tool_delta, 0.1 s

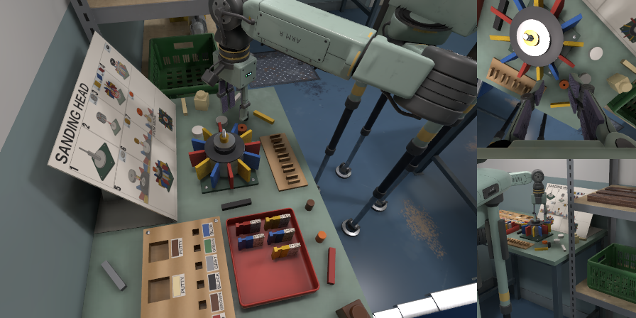R -9 450 506, 0 100 0, -71 0 70, 44. Base. Camera 1392, 0 79 61, 100 0 0

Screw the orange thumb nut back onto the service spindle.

R464517540500500460500 B500500500
